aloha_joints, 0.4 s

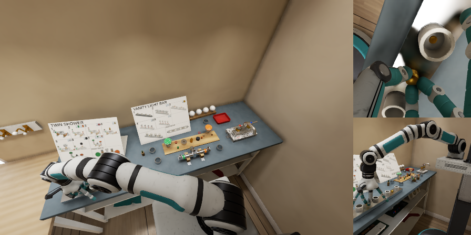R joints -60 73 51 0 56 87, 415 615 51, 0 0 -100, 89 -47 0, 12, tips 0 -13 146, 89 -29 145, 8 12 146, -9 12 146, -100 -32 140. Torso joints 863. Base. Camera 18 167 910, 66 -21 -72, -30 -95 0
[-1.045, 1.274, 0.884, 0.003, 0.982, 1.527, 0.08, 0.000, -0.013, 0.146, 0.089, -0.029, 0.145, 0.008, 0.012, 0.146, -0.009, 0.012, 0.146, -0.100, -0.032, 0.140, 0.863, 0.000, 0.000, 0.000]

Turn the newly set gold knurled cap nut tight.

[-1.045, 1.278, 0.876, 0.006, 0.987, 2.384, 0.00, 0.000, -0.004, 0.141, 0.089, -0.029, 0.145, 0.001, 0.005, 0.141, -0.002, 0.006, 0.142, -0.100, -0.032, 0.140, 0.863, 0.000, 0.000, 0.000]
